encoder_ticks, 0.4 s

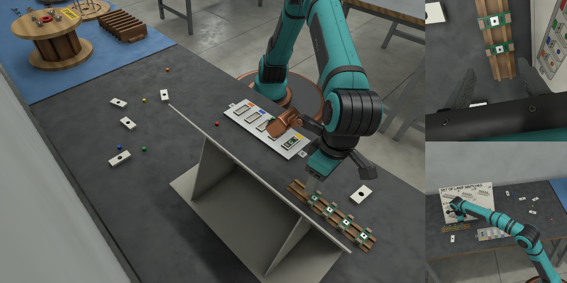R joints -54 27 73 0 80 133, 569 697 71, 0 -1 -100, 98 19 0, 62. Base. Camera 987 883 636, -35 -57 -74, -84 54 -1
1434,2356,2875,2044,2960,3563,62,0,0,2048

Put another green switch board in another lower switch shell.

1433,2375,2858,2049,2955,3558,62,0,0,2048
